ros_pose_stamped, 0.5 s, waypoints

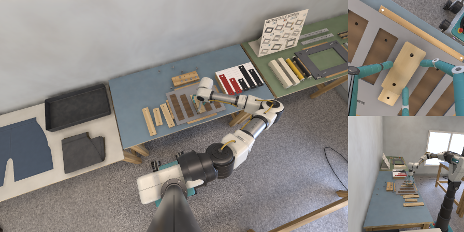R 452 -362 54, 0 0 -100, -2 100 0, 69, tips 0 -39 201, 37 20 200, -37 20 200. Base. Camera 29 -27 1138, 34 -10 -93, -30 -95 0
pose: {position: {x: 0.4525, y: -0.3618, z: 0.0542}, orientation: {x: 0.008, y: -1.000, z: 0.000, w: 0.002}}
gripper: {position: 0.0688}
thumb: {thumb_x: 0.0000, thumb_y: -0.0389, thumb_z: 0.2007}
index: {index_x: 0.0370, index_y: 0.0195, index_z: 0.1997}
middle: {middle_x: -0.0367, middle_y: 0.0196, middle_z: 0.1998}
base: {forward: 0.0000, left: 0.0000, turn_left: 0.000}

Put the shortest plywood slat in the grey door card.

pose: {position: {x: 0.4576, y: -0.4945, z: 0.0492}, orientation: {x: 0.004, y: -1.000, z: 0.001, w: 0.000}}
gripper: {position: 0.0546}
thumb: {thumb_x: 0.0000, thumb_y: -0.0310, thumb_z: 0.1995}
index: {index_x: 0.0343, index_y: 0.0138, index_z: 0.1987}
middle: {middle_x: -0.0326, middle_y: 0.0125, middle_z: 0.1989}
base: {forward: -0.0005, left: 0.0004, turn_left: 0.000}
